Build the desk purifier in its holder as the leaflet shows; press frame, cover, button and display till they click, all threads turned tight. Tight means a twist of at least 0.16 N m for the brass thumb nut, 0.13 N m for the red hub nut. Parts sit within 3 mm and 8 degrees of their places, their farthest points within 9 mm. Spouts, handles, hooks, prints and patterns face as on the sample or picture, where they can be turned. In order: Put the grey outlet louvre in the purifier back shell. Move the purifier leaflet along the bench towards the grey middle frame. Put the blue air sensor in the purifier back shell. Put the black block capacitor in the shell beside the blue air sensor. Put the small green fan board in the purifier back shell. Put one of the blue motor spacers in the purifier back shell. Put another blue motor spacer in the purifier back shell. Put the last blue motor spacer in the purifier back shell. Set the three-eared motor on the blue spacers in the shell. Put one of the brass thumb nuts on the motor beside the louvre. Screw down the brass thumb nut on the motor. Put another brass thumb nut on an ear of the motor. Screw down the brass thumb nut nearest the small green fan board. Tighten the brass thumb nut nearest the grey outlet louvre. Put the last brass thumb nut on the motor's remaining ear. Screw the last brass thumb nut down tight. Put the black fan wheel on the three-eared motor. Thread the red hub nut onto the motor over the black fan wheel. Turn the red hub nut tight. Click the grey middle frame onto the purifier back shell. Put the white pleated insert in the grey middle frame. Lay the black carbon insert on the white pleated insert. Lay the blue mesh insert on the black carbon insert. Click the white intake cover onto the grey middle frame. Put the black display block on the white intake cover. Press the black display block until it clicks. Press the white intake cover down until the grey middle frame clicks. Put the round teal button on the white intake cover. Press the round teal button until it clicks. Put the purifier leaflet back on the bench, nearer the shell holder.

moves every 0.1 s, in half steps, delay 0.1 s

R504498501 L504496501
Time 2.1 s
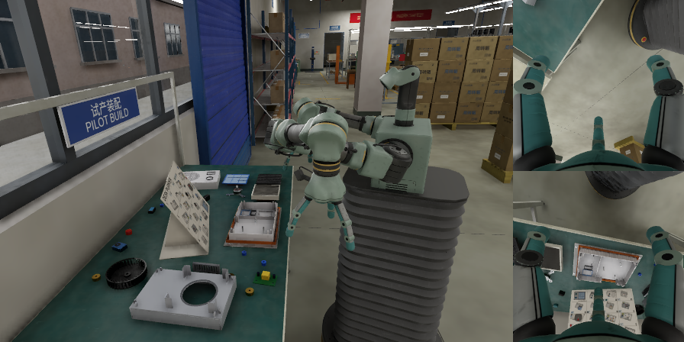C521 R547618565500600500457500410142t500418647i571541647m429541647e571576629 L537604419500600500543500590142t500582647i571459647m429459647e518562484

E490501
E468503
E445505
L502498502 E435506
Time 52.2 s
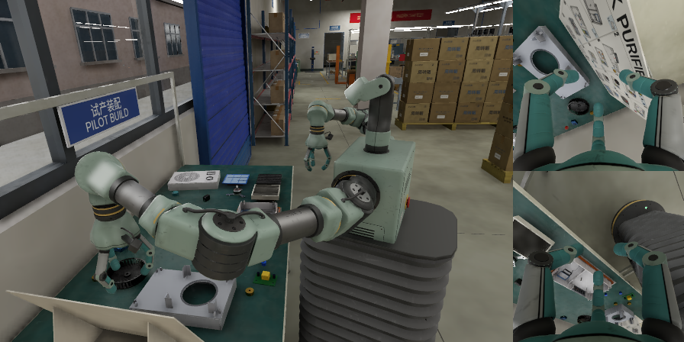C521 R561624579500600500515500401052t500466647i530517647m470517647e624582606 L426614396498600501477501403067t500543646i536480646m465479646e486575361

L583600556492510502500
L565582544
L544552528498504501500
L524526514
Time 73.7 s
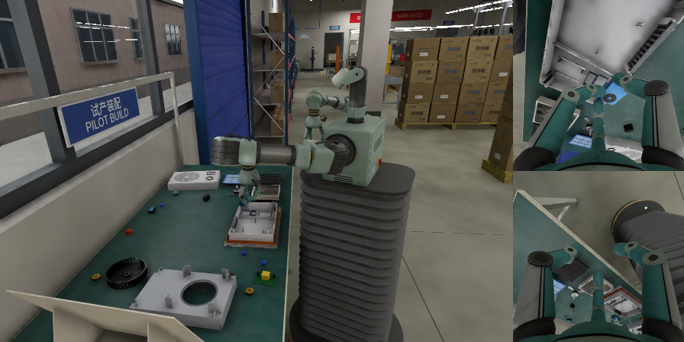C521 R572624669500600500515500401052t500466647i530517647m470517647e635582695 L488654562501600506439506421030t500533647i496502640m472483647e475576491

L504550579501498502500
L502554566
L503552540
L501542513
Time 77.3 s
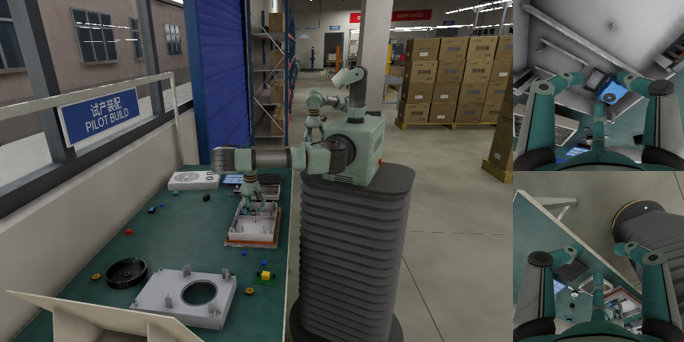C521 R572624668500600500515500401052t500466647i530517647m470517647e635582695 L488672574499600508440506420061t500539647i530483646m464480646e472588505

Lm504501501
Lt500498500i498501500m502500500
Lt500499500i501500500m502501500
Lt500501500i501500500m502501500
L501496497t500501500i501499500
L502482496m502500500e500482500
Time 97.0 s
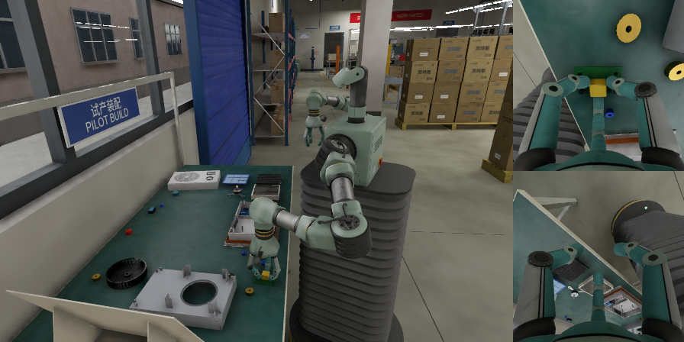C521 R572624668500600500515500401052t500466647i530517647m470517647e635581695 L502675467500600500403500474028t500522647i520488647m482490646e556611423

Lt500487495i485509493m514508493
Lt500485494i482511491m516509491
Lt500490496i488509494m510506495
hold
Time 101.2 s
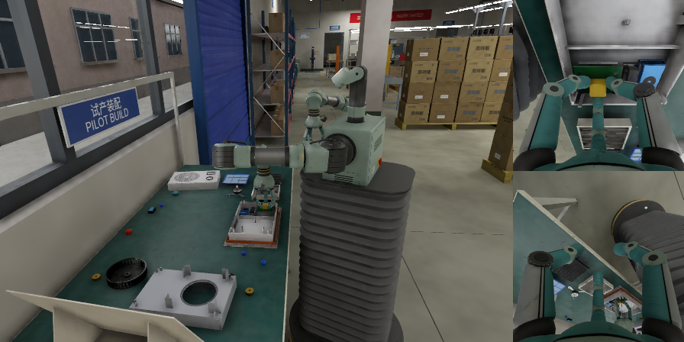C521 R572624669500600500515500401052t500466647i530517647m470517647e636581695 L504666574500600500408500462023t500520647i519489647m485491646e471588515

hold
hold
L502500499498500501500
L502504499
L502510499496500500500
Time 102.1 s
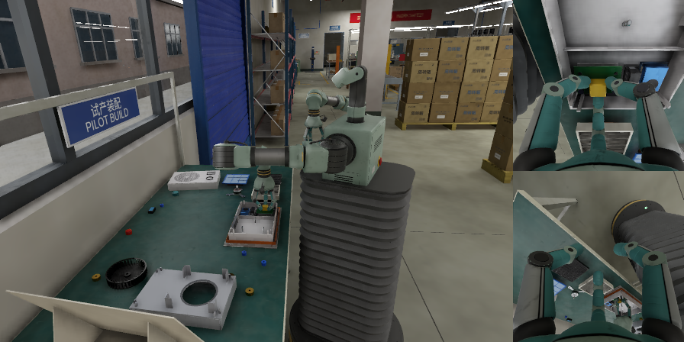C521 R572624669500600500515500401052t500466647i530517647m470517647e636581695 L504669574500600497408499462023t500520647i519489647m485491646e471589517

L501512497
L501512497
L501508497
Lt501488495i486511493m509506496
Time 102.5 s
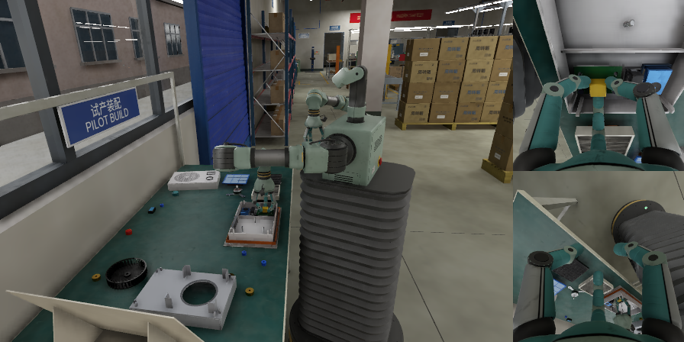C521 R572624669500600500515500401052t500466647i530517647m470517647e636581695 L504671574500600498408499462023t500520647i519489647m485491646e471590517

L501498497t501487494i485512491m510507495
Li484512491m511507494
hold
hold
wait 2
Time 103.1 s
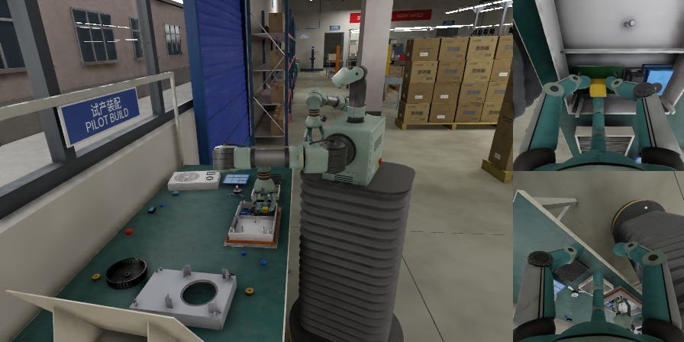C521 R572624669500600500515500401052t500466647i530517647m470517647e635581695 L504671574500600498408499462023t500520647i519489646m485491646e471591517

Lt500490496i489509494m508505496
Lt500497499i497503499m502501499
Lt500501500i501500500m499500500
Lt500502500i502499500m498499500
Lt500503500i503499500m497498500
Lt500504499i503498499m495497500
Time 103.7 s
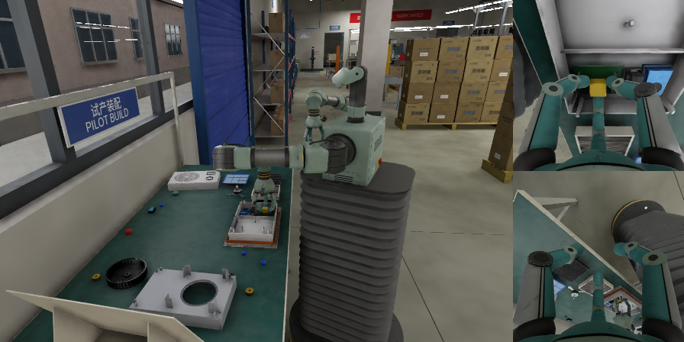C521 R572624669500600500515500401052t500466647i530517647m470517647e636581695 L504671574500600498408499462026t500522647i520488647m485491646e471590517

hold
Lt500502500i500499500m494497501
L500498500m493496501
Lm493496502
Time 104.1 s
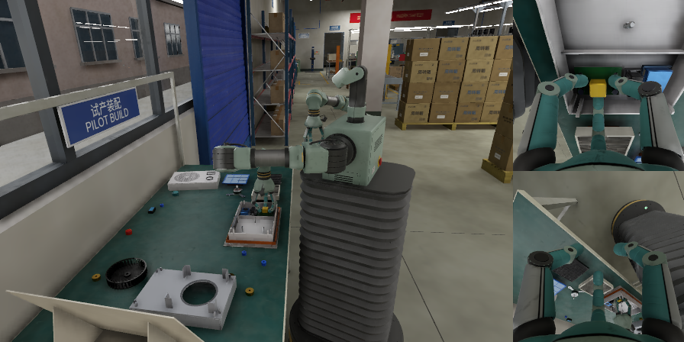C521 R572624669500600500515500401052t500466647i530517647m470517647e636581695 L504671573500600497408499462031t500525647i522486647m484490644e471590517

Li500501500m492496502
L501498502
Lm491495503
hold
Lm490495503
L501486502
L501468502t500499500i499500500
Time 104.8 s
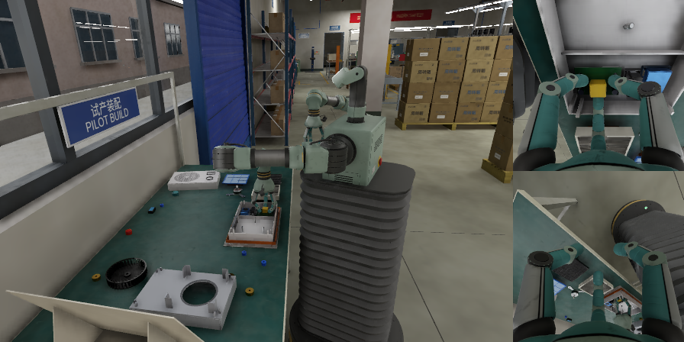C521 R572624668500600500515500401052t500466647i530517647m470517647e635581695 L504671573500600497408499462032t500525647i523487647m483490645e471590516

L499450494500496500500
L497440479498490501500m497498501
L490442443500474500500m503501500
L481454404501454502500m504502499
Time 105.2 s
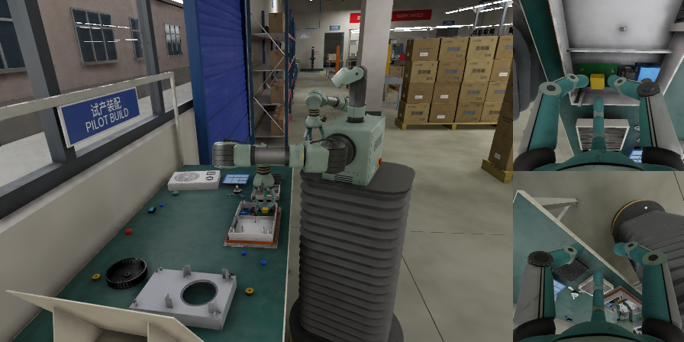C521 R572624669500600500515500401052t500466647i530517647m470517647e636581695 L503664572500600497409499459037t500524647i522487647m475485647e471586515

L472468368500436500500
L466476351500426500500e531498324
L464478343500424500500e549498311
L465480342501422502500e570504306
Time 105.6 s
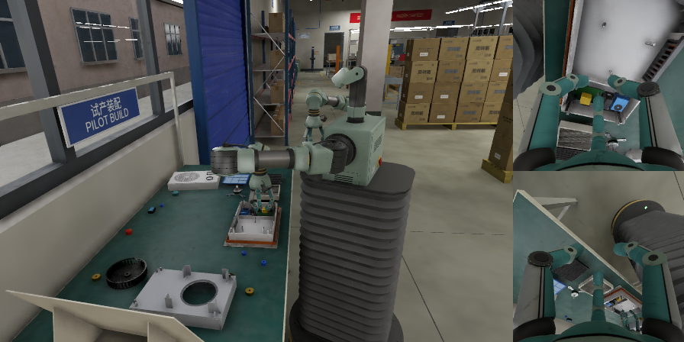C521 R572624668500600500515500401052t500466647i530517647m470517647e635581695 L499658552501600498428499430034t500524647i522487647m478487647e473584493

L467480341501422502500e590508309
L468480343500422500500
L466478344500422500500
L466478344500422500500
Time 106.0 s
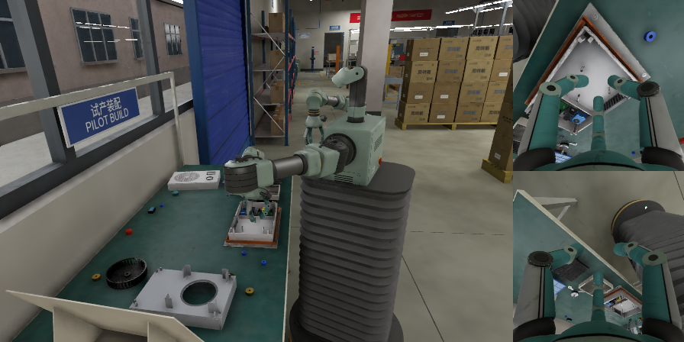C521 R572624668500600500515500401052t500466647i530517647m470517647e636581695 L493655526501600499465500406034t500524647i522487647m478487646e487585461

L465480342500422500500
L465480342498422501500
L465480342498422501500e635542410
L466478344498422501500e620542432
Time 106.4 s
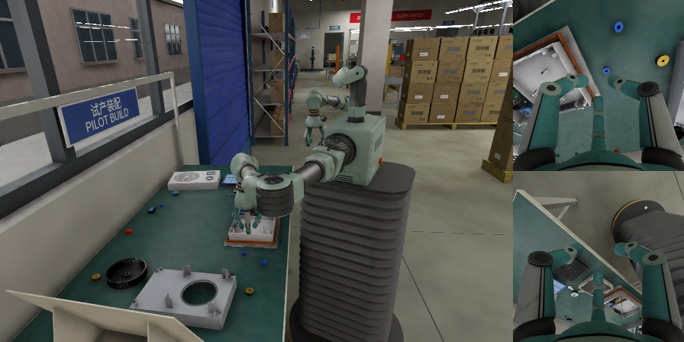C521 R572624668500600500515500401052t500466647i530517647m470517647e636581695 L487652501501600500508500400034t500524647i522487647m478487646e509590437

L466478344498422501500
L466478344498422501500
L464478343498422501500
L465478342498422501500
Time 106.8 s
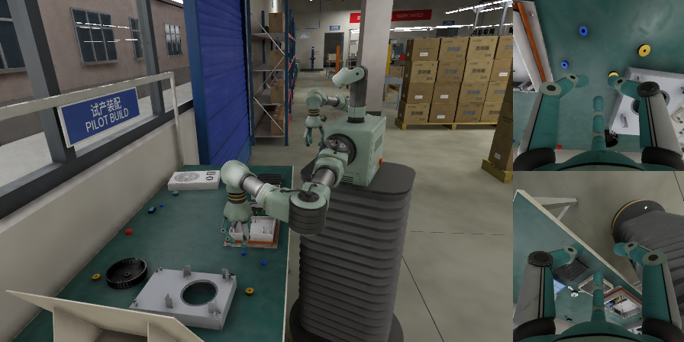C521 R572624668500600500515500401052t500466647i530517647m470517647e635581695 L482649479501600501546500411034t500524647i522487647m478487646e529596427

L465478342498422501500e547510486
L466478344498422501500e538508489
L466478346498422501500
L466480351497424502500
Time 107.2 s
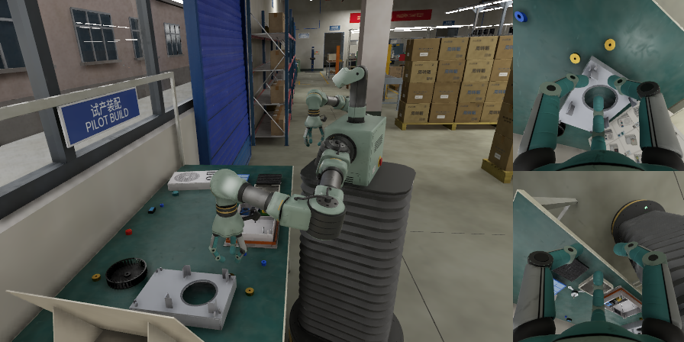C521 R572624668500600500515500401052t500466647i530517647m470517647e635581695 L476646453501600501580500439034t500524647i522487647m478487646e539598424

L472482368497434502500
L478484395497448502500
L486488432498466501500
L493492465
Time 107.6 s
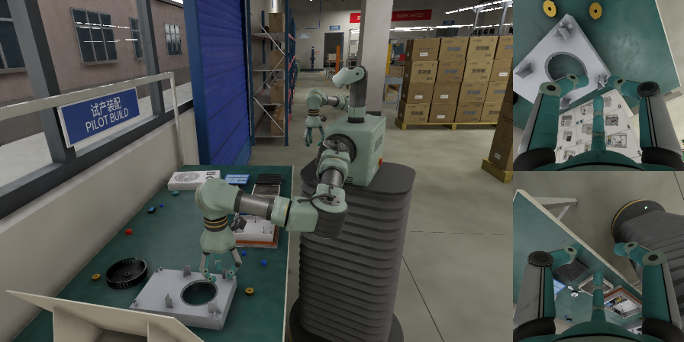C521 R572624668500600500515500401052t500466647i530517647m470517647e635581695 L470643429500600500597500477034t500524647i522487647m478487646e540596423

hold
hold
hold
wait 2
L502496503
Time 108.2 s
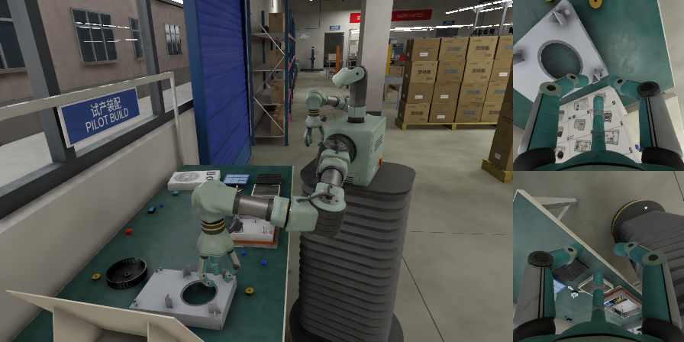C521 R572624668500600500515500401052t500466647i530517647m470517647e635581695 L470643426500600500598500482034t500524647i522487647m478487646e539596424

hold
hold
L504496502
hold
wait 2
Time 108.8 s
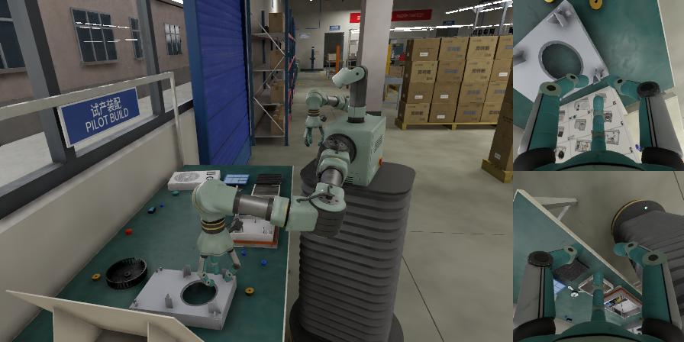C521 R572624668500600500515500401052t500466647i530517647m470517647e635581695 L470643426500600500598500482034t500524647i522487647m478487646e539596424

B500500499
B499500492
B498500479
B497499464
B496499451
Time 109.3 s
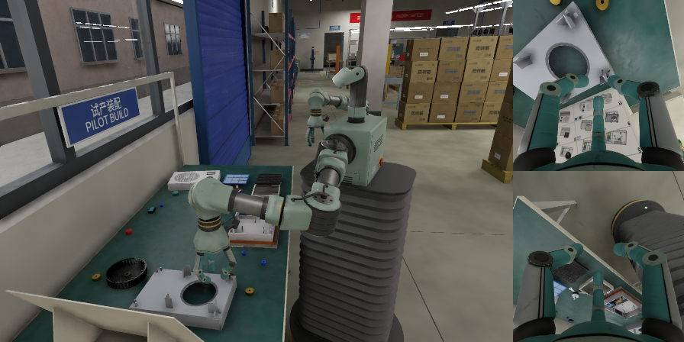C521 R577624669500600500511500401052t500466647i530517647m470517647e639581694 L465643431500600500598500478034t500524647i522487647m478487646e536596425

B495499440
B494500430
B494499424
B494499421
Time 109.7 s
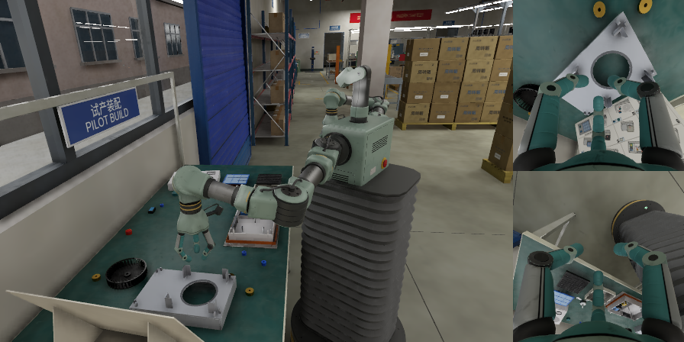C521 R600624670500600500493500400052t500466647i530517647m470517647e663581685 L448643456500600500592500461034t500524647i522487647m478487646e518596436

B494499421
B493500423
B494499429
B495499438
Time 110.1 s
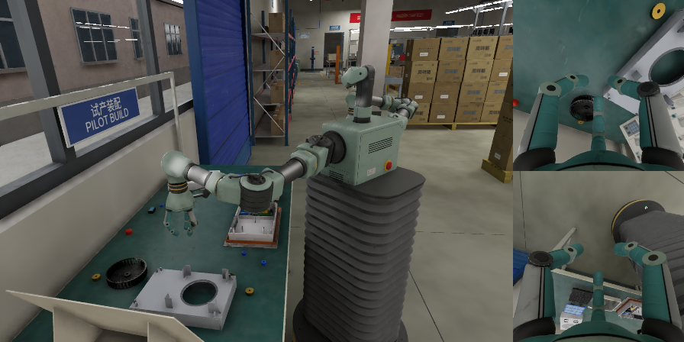C521 R628624666500600500471500404052t500466647i530517647m470517647e693581666 L432643490500600500581500442034t500524647i522487647m478487646e496596456

B496499449
B496500462
B498500476
B499500488
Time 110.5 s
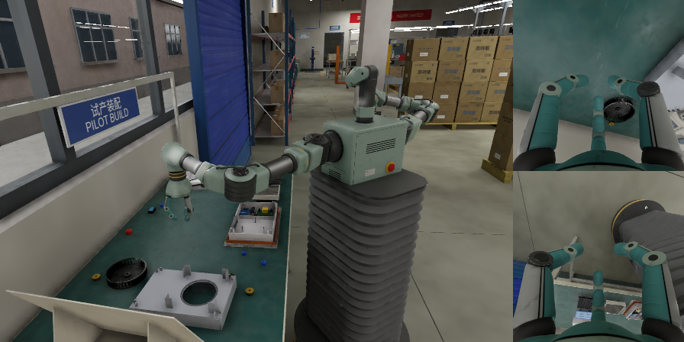C521 R644624661500600500459500409052t500466647i530517647m470517647e710581650 L427643512500600500573500431034t500524647i522487647m478487646e484596472

B500502490
B500507480
B500513465
B500517451
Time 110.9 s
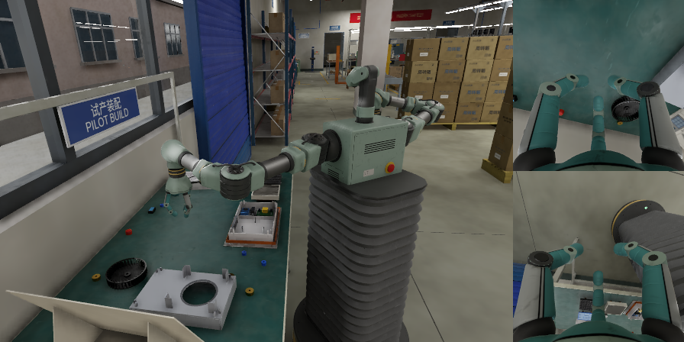C521 R648624658500600500455500411052t500466647i530517647m470517647e714581645 L424642520500600500570500428034t500524647i522487647m478487646e480596476

B500521440
B500524431
B500527425
B501527421
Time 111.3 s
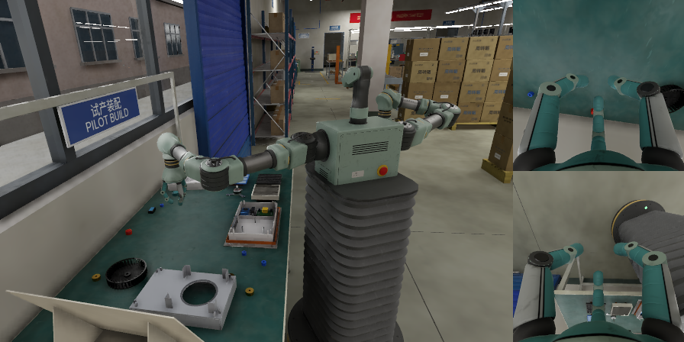C521 R657624647500600500442500419052t500466647i530517647m470517647e720581622 L415643544500600500558500419034t500524647i522487647m478487646e463596494

B501527421
B501526423
B500525428
B500522436
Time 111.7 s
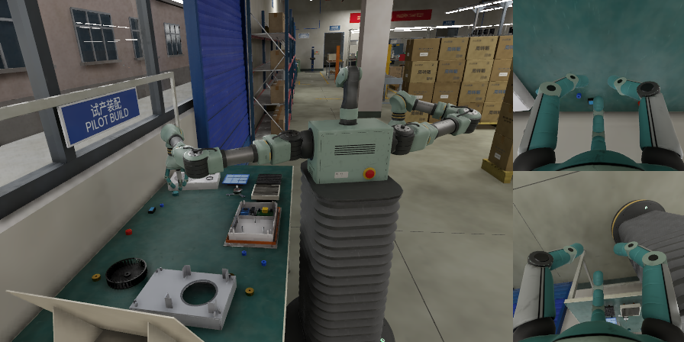C521 R667624627500600500424500435052t500466647i530517647m470517647e723581591 L408643586500600500536500407034t500524647i522487647m478487646e444596522

B500518447
B500514459
B500510473
B500505487
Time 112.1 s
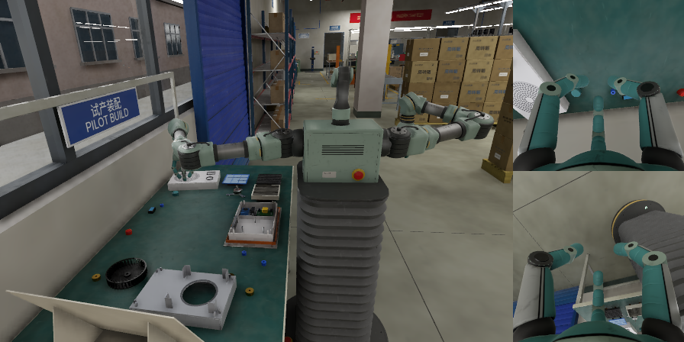C521 R671624614500600500415500447052t500466647i530517647m470517647e721581568 L408643611500600500523500403034t500524647i522487647m478487646e434596544

hold
hold
L487504494
L468516490
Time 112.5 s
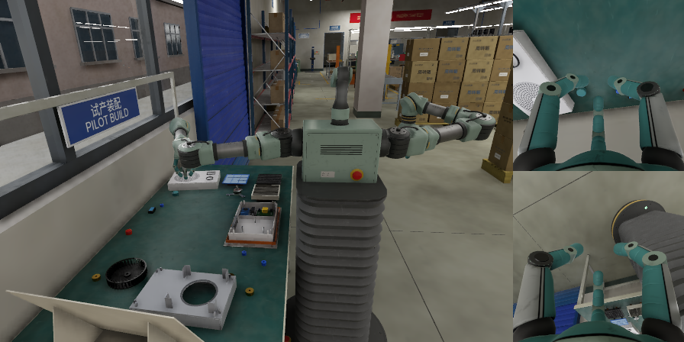C521 R672624613500600500415500448052t500466647i530517647m470517647e721581565 L409643613500600500521500402034t500524647i522487647m478487646e433596548

L437534484
L414546477
L395556471
L387562468
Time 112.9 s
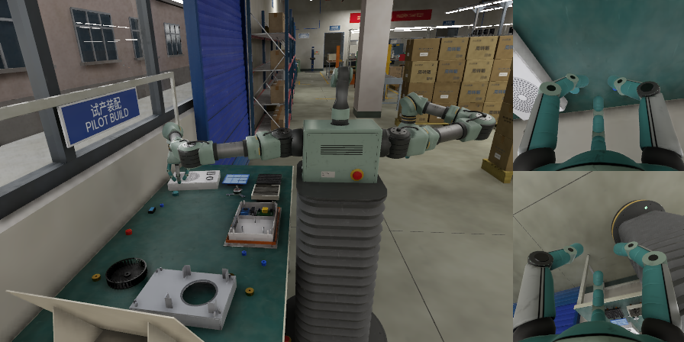C521 R671624613500600500415500448052t500466647i530517647m470517647e720581565 L399648610501600500521500402034t500524647i522487647m478487646e433596549

L389562470
L400560473500498502500e497506567
L427552479e500510559
L458546485
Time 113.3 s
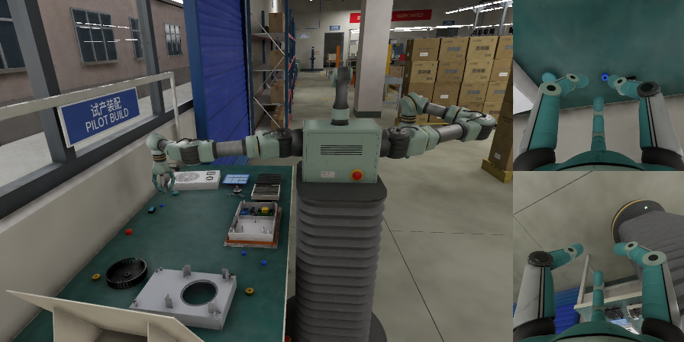C521 R671624613500600500415500448052t500466647i530517647m470517647e720581565 L381659606501600500522500402034t500524647i522487647m478487646e432596557

L483538492
L496532497
L499520496
hold
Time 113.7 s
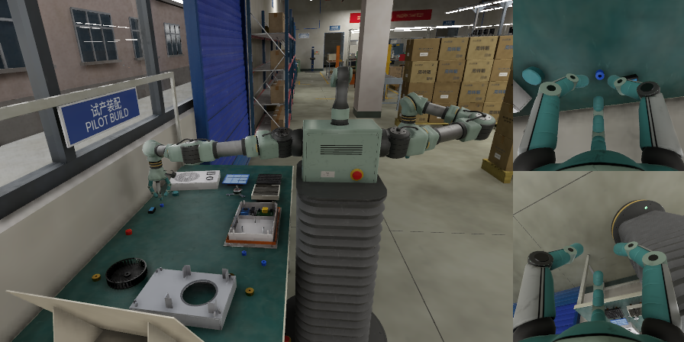C521 R671624613500600500415500448052t500466647i530517647m470517647e720581565 L377666605500600500522500402034t500524647i522487647m478487646e433598562

hold
hold
hold
L501508496
L501520494
